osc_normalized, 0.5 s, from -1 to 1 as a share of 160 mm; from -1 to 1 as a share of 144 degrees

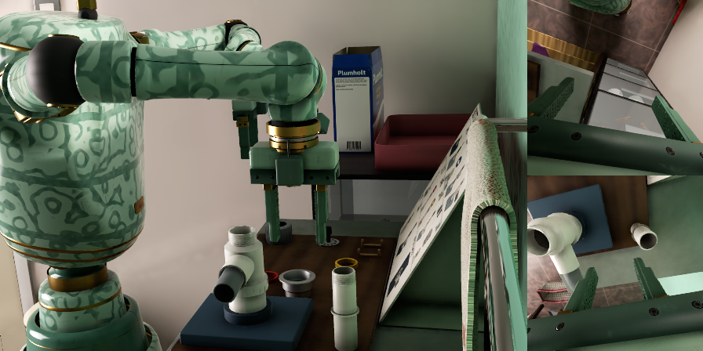R 535 -469 186, -1 0 -100, 100 -9 -1, 52. L 364 192 153, 0 0 -100, 0 100 0, 110. Base. Camera 634 -1375 514, -15 95 -26, 99 14 -6

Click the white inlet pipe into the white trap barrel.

[0.315, 0.042, -0.130, 0.001, -0.002, 0.000, 0.06, 0.000, 0.000, 0.000, 0.000, 0.000, 0.000, -1.00, 0.000, 0.000, 0.000]
